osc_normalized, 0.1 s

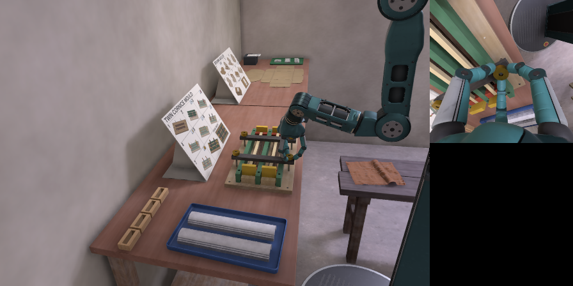R 353 -11 90, 0 0 -100, -73 69 0, 26, tips 0 -21 154, 18 10 153, -19 11 153. Base. Camera -26 944 701, 54 -70 -47, -82 -57 -8

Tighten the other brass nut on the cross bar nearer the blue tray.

[0.000, 0.000, 0.000, 0.001, 0.000, -0.109, 0.87, 0.000, 0.067, -0.037, -0.087, -0.050, -0.049, 0.082, -0.051, -0.043, 0.000, 0.000, 0.000]
